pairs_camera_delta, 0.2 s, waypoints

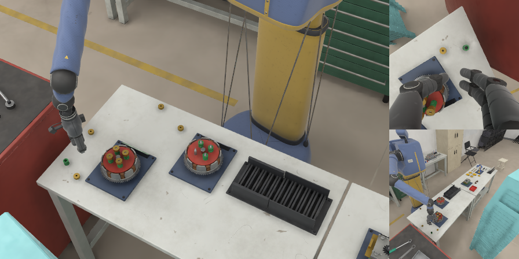R -442 58 2022, 4 61 79, -44 -70 56, 24, tips 0 -24 177, 15 22 178, -15 23 178. Base. Camera 1749, -3 -62 -79

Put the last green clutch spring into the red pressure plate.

position x=-50 y=+17 z=+20 rotation rx=-0.3 ry=-0.7 rz=-0.3 grip=+1 thumb thumb_x=+0 thumb_y=+0 thumb_z=+0 index index_x=+0 index_y=+0 index_z=+0 middle middle_x=+0 middle_y=+0 middle_z=+0 | base forward=+0 left=+0 turn_left=+0.0
